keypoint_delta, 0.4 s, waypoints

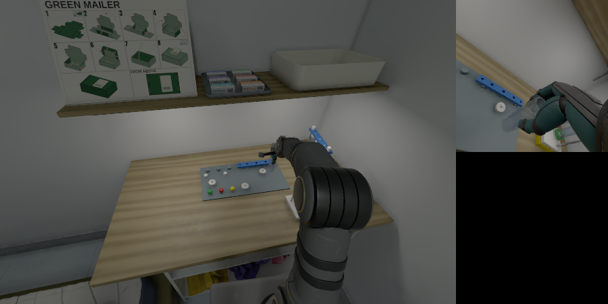R 199 520 574, 2 99 13, 15 -13 98, 25, tips 12 20 105, 17 58 105, 3 57 105. Base. Camera 710, 0 64 77, 100 0 0

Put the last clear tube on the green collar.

R654458452502498516510502483t501515496i500489497m500496498 B500500500
